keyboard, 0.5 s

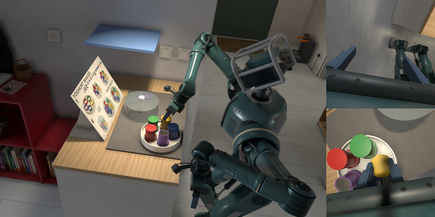R 88 937 1175, -39 91 16, 38 1 92, 34. L 183 887 669, 0 100 0, 13 0 99, 110. Base. Camera 1065, 4 60 80, 100 -7 0

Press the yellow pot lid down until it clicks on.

R> d1 f3 x1
